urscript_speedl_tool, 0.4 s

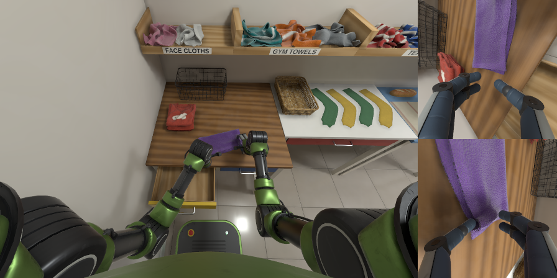R 192 830 509, -19 69 69, -13 -72 68, 40, tips 0 -29 145, 12 28 147, -12 28 147. L -28 772 408, -5 73 68, 19 68 -71, 23, tips 0 21 145, 12 -19 146, -12 -19 146. Base. Head 0 57. Camera 1639, 0 84 54, 100 0 0

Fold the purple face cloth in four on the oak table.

speedl(in_tool([0.000, -0.001, 0.002, 0.00, 0.00, 0.00]), a=5) # right
rq_move(183) # right
set_thumb([0.000, 0.009, 0.000]) # right
set_index([0.000, -0.011, 0.000]) # right
set_middle([0.000, -0.011, 0.000]) # right
speedl(in_tool([0.000, 0.000, 0.000, 0.00, 0.00, 0.00]), a=5) # left
rq_move(210) # left
set_thumb([0.000, 0.000, 0.000]) # left
set_index([0.000, 0.000, 0.000]) # left
set_middle([0.000, 0.000, 0.000]) # left
set_base([0.000, 0.000, 0.000])
set_head([0.00, 0.00])
